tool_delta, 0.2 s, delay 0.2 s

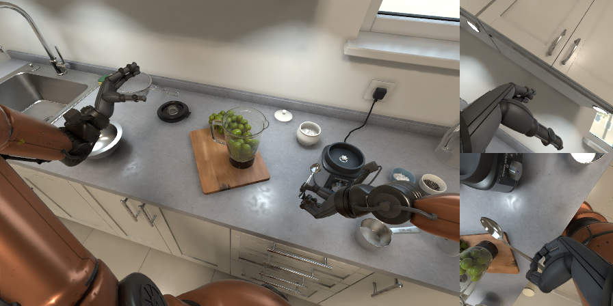R 175 504 311, -72 21 66, 9 97 -21, 0, tips 14 32 90, 16 41 90, 5 38 53, -8 36 47. L -224 309 496, 94 -13 31, 34 34 -88, 81, tips 13 10 103, 18 -89 104, 3 -89 105, -11 -90 102. Camera 659, 0 76 66, 100 0 0

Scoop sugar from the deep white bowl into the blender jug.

R534463538504527521501t502513493i503488491m500500500r500500500 L500500500
